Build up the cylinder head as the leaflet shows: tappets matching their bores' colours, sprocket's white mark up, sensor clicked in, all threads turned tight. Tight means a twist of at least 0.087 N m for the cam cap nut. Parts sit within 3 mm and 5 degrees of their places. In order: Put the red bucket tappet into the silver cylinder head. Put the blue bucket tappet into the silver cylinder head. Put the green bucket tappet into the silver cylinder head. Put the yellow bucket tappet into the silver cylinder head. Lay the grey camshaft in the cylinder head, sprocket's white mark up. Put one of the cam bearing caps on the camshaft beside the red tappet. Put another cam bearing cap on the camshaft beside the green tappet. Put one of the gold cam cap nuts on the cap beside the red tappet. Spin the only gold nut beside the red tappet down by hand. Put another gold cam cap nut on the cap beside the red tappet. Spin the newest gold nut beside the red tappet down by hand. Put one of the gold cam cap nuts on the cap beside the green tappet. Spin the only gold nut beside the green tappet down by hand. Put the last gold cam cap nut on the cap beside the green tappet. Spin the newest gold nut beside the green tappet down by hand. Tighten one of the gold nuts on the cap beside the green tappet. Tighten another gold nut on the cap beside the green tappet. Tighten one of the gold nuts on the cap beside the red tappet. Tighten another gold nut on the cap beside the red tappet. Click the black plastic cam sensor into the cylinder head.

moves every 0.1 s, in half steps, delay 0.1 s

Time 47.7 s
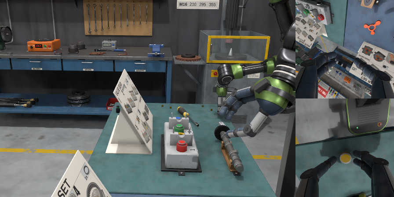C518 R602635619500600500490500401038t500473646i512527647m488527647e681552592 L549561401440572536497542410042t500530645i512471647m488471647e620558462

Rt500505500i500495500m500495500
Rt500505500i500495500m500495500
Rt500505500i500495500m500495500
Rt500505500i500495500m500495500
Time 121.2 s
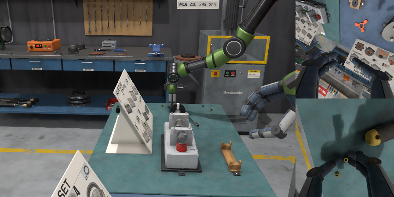C518 R536639644500600501500501400013t500485645i512514646m488514647e607545595 L555554383440572535497542409036t500527645i512474646m488474646e627550444

Rt500505500i500495500m500495500
Rt500505500i500495500m500495500
Rt500501500i500495500m500499500
Rt500499500i500495500
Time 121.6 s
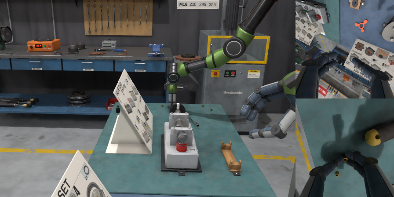C518 R536639644500600501500501400004t500489646i512509647m488510647e607545595 L555554383440572535497542409036t500527645i512474646m488474646e627550443

Rt500504498i500499499m500497498
Rt500506497i500499498m500495498
Rt500506498
hold
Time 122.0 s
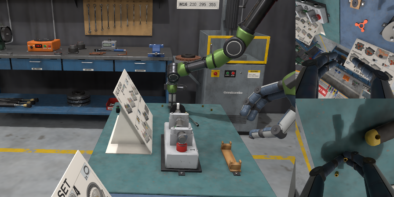C518 R536639644500600500500500400001t500490645i512505646m488510646e607545595 L555554383440572535497542409036t500527645i512474646m488474646e627550443

hold
R502480487499496502500
R501458471500492500500
R499434444500482500500
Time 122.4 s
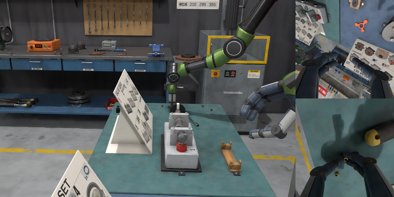C518 R536638644500600500500500400000t500490645i512505645m488510647e608545595 L555554383440572535497542409036t500527645i512474646m488474646e627550443

R497422420500474500500
R494418401498466499500
R492418392498460499500
R492418390498456499500
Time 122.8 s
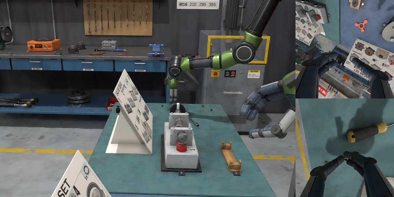C518 R535626632500600500514500401000t500491645i512505645m488511647e618550587 L555554383440572535497542409036t500527645i512474646m488474646e627550443

R490420388497452500500
R490420388499450502500
R493420388500448500500
R493420388498446499500
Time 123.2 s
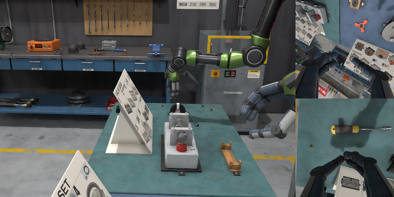C518 R534612612500600500541500409000t500491645i512505645m488511647e626553581 L555554383440572535497542409036t500527645i512474646m488474646e627550443

R493422388498444499500
R491426384497444500500
R491430381497442500500
R490438378498442499500
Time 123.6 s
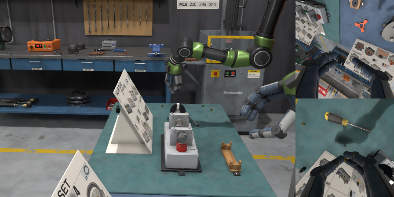C518 R532598592500600501568501427000t500491645i512505645m488511647e630553578 L555554383440572535497542409036t500527645i512474646m488474646e627550443

R490448376498442499500
R491458371498442499500t500503499m500493497
R490468368497442500500
R490478366497442500500
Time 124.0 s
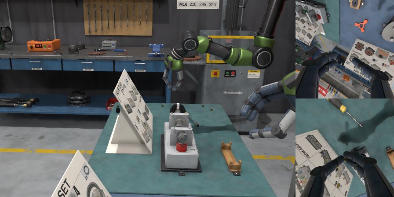C518 R530589570500600501589500455000t500491645i512505645m488511647e629553575 L555554383440572535497542409036t500527645i512474646m488474646e627550443

R490490366497444500500
R491500364497444500500
R490508366499446502500
R491514367500448500500
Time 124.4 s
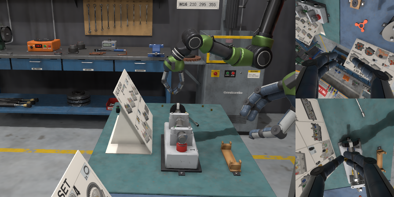C518 R528586546500600500599500488000t500490645i512505645m488510647e625552571 L555554383440572535497542409036t500527645i512474646m488474646e627550443

R490516366497450500500
R490520366497454500500
R489522367497456500500
R489522373499462502500
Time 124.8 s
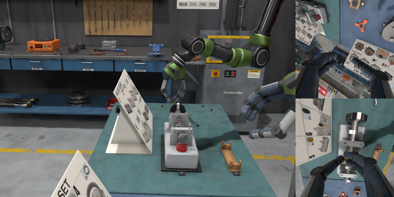C518 R527589522500600500598500519000t500490645i512505645m488510647e619550564 L555554383440572535497542409036t500527645i512474646m488474646e627550444

R491522381497466500500
R494528401497474500500
R496530425497482500500
R499524457499490502500
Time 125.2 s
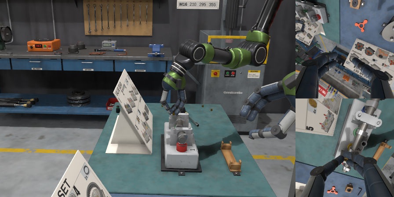C518 R525593501500600500592500540000t500490645i512505645m488510647e613546556 L555554383440572535497542409036t500527645i512474646m488474646e627550444

hold
R501502498
hold
hold
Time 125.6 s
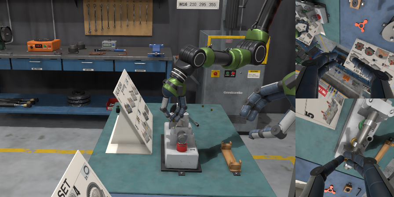C518 R525597495500600500590500544000t500490645i512505645m488510647e611544553 L555554383440572535497542409036t500527645i512474646m488474646e627550444

R502508501
R503516500
R504522501
R504522501
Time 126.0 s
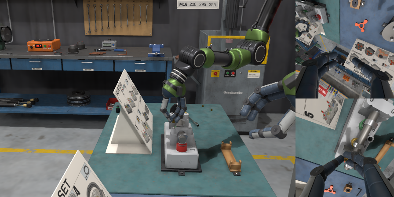C518 R524598495500600500590500544000t500490645i512505645m488510647e611544553 L555554383440572535497542409036t500527645i512474646m488474646e627550444

R503518502
R502512501
R502508501
R502504501498502499500
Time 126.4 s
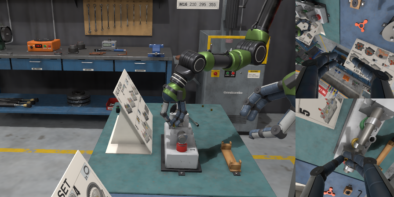C518 R525601495500600500590500544000t500490645i512505645m488510647e611544553 L555554383440572535497542409036t500527645i512474646m488474646e627550444

R503502502500516500500
R502500504500536500500
R505500504500566500500
R505500504500590500500
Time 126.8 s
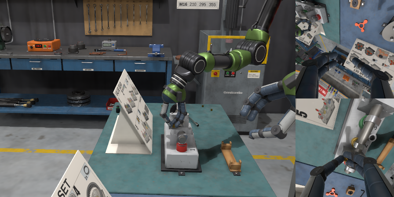C518 R525602495500600500593500536000t500490645i512505645m488510646e611544552 L555554383440572535497542409036t500527645i512474646m488474646e627550444

R506500502500610500500
R506500502500620500500
R504498501502626501500
R504498501502626501500
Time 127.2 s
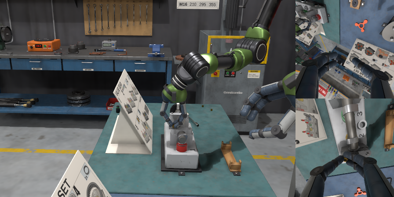C518 R525602495501600499597499476000t500490645i512505645m488510646e609541547 L555554383440572535497542409036t500527645i512474646m488474646e627550444

R506498499502624501500
R504498501500618500500
R503498500501602498500
R503498500501582498500
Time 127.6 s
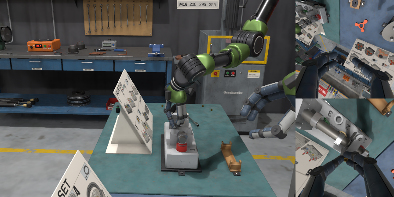C518 R526602495499600499555500417000t500490645i512505645m488510646e600532537 L555554383440572535497542409036t500527645i512474646m488474646e627550444

R503496500501550498500
R504494498t500503499i500501501m500497500
R502492497m500499500
hold
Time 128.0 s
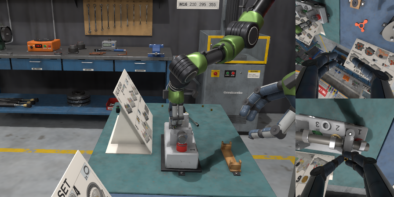C518 R526602494500600500521500402000t500490645i512505645m488508646e593524532 L555554383440572535497542409036t500527645i512474646m488474646e627550444

hold
hold
Rt500504498m500498499
Rt500505498i500499500
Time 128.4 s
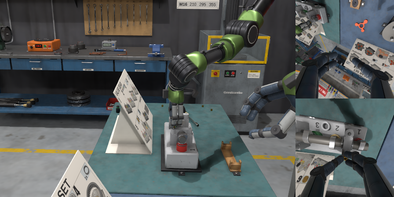C518 R526602494500600500520500402001t500489646i512506646m488508646e593523532 L555554383440572535497542409036t500527645i512474646m488474646e627550444

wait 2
R504498501t500502499i500502500m500501500
R505502504t500497500i500507501m500506501
Rt500493500i500511501m500509501
R508500503497496500500t500493500m500509501
R522498497490478497500m500506500
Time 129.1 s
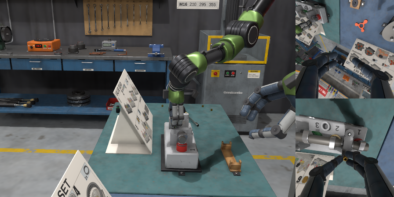C518 R526602494500600500521500402008t500487646i512511646m488512646e593523532 L555554383440572535497542409036t500527645i512474646m488474646e627550444

R539498494482456494500
R537498500485438494500m500501500
R521496508492428497500
R493498517497414500500
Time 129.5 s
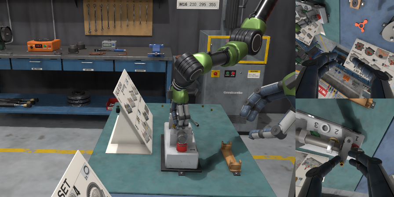C518 R531602493504600493541492409018t500482646i512517647m488517647e600533538 L555554383440572536497542409036t500527645i512474646m488474646e627550444

R472500521499400502500
R462500511500390500500
R465498494500386500500
R483498475499386502500
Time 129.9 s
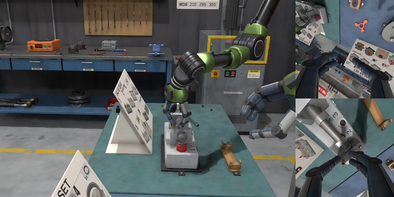C518 R528602496508600495583491445018t500482646i512517647m488518647e605538544 L555554383440572536497542409036t500527645i512474646m488474646e627550444

R505498469499386502500
R529498477499386502500
R542498491499392502500
R532498511497424500500
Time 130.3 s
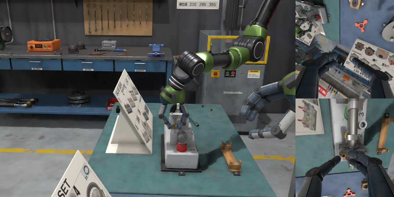C518 R527602491509600502599490511018t500482646i512517647m488517647e607540547 L555554383440572536497542409036t500527645i512474646m488474646e627550444

R512498521497468500500
R493498517497526500500
R485500507500574500500
R484500505500604500500
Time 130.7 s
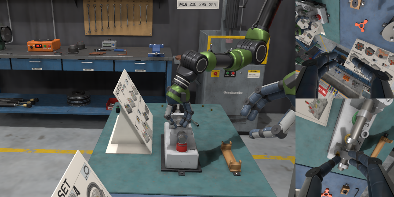C518 R530602493508600503592491538019t500481646i512517647m488517647e610543551 L555554383440572535497542409036t500527645i512474646m488474646e627550444

R489500512503616500500t500501500
R498500513502618501500
R509498512502618501500
R514498501502618501500t500504499
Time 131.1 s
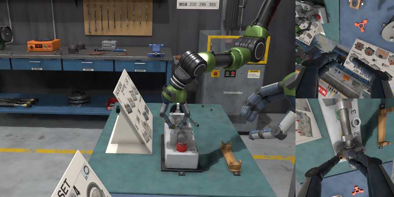C518 R527602493509600497597490476021t500479646i512517647m488517647e606540546 L555554383440572535497542409036t500527645i512474646m488474646e627550444

R518498493503612500500
R520498497503578500500t500505498
R521498508503534500500
R503498520500476500500t500506498
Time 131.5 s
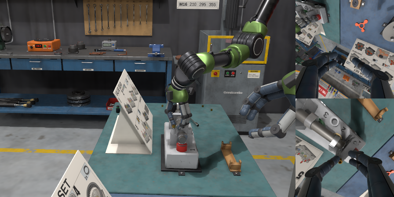C518 R529602493506600493563491423021t500479646i512517647m488517647e602535540 L555554384440572535497542409036t500527645i512474646m488474646e627550444

R481498526500428500500
R465498514500398500500t500499501
R466498495500388500500
R483498475499386502500
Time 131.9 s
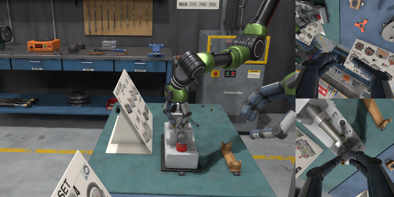C518 R528602496508600495583490445016t500485645i512517647m488517647e605538544 L555554383440572535497542409036t500527645i512474646m488474646e627550444

R504498468499386502500t500498500
R528498476498384503500t500499500
R540496490498390503500
R532498511498424503500
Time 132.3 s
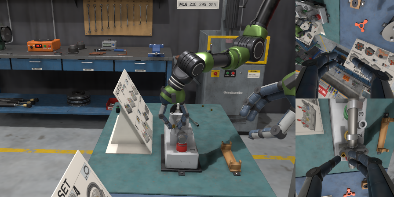C518 R527602491510600501599490511018t500482645i512517647m488517647e606540547 L555554383440572536497542409036t500527645i512474646m488474646e627550444

R513498522499468502500
R494500518500528500500
R485500507500574497500
R484500505501604498500
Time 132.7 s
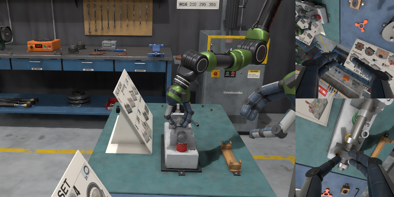C518 R530602493508600503592492538019t500481646i512517647m488517647e610543551 L555554383440572535497542409036t500527645i512474646m488474646e627550444

R489500512500614500500
R498500513502618501500
R509500512502618501500t500503499
R514498501503618500500
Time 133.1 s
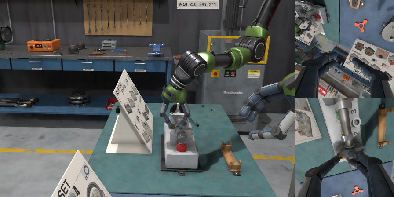C518 R527602493509600497597490476021t500479646i512517647m488517647e607540546 L555554383440572536497542409036t500527645i512474646m488474646e627550444

R518498493503612500500
R520496497503580500500t500505499
R522496507
R520498510t500506499
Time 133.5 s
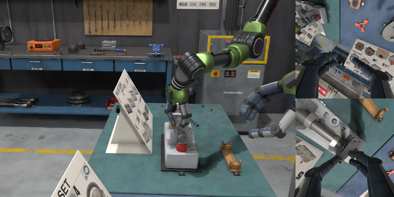C518 R529602493506600492563491423021t500479646i512517647m488517647e602535540 L555554384440572535497542409036t500527645i512474646m488474646e627550444

hold
Rt500499500
hold
R500498503
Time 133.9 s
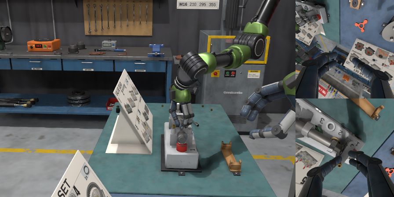C518 R532602494505600493558491419016t500485645i512517647m488517647e604536541 L555554383440572535497542409036t500527645i512474646m488474646e627550444

R498498503500494500500
R486498512500462500500t500499500
R473498517499424502500
R464498511499398502500
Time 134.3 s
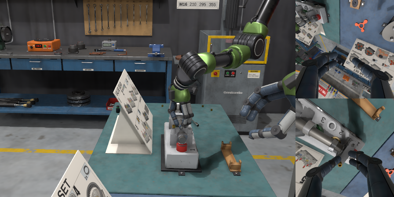C518 R531602494506600493563491423018t500482645i512517647m488517647e604536541 L555554383440572536497542409036t500527645i512474646m488474646e627550444

R468498493499388502500
R483498475499386502500
R504498468499384502500
R526498475499384502500
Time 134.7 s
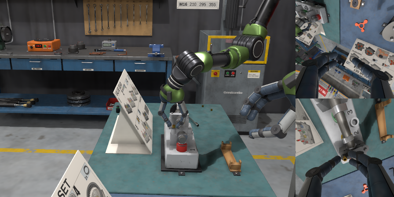C518 R525602494510600498597490476018t500482645i512517647m488517647e605538545 L555554383440572535497542409036t500527645i512474646m488474646e627550444

R540498490498390503500
R532498511498424503500
R513498522499468502500
R494498518498528499500
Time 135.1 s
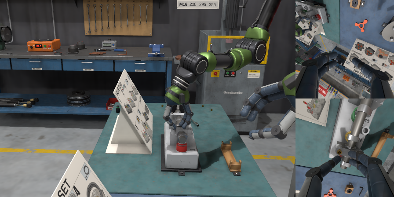C518 R530602491508600504592491539018t500482645i512517647m488517647e610543550 L555554383440572536497542409036t500527645i512474646m488474646e627550444

R485500507498574499500
R484500505500604500500
R487500510502614501500t500501500
R498498513502618501500
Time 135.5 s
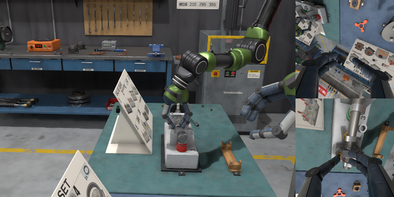C518 R528602492509600500599491510019t500481646i512517647m488517647e608542548 L555554383440572536497542409036t500527645i512474646m488474646e627550444

R509498512503618500500
R514498501503618500500t500503499
R518498493503612500500t500504499
R520498497502580501500t500505499
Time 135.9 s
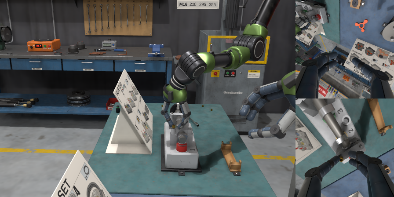C518 R528602494508600494582490444021t500479646i512517647m488517647e604537543 L555554384440572535497542409036t500527645i512474646m488474646e627550444

R521498508502536501500t500506499
R503498520500474500500
R482498524500426500500t500504499
R465498514500398500500t500499500
